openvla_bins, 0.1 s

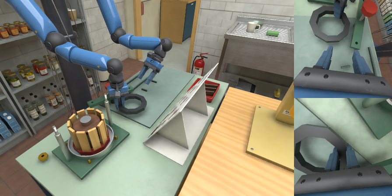R -142 40 896, 1 80 60, -94 21 -28, 22. L -17 -106 970, -53 83 17, -65 -53 55, 55. Base. Camera 1420, -1 -80 -60

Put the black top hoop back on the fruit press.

126 114 112 125 138 133 32 109 130 131 127 138 124 162 128 128 128
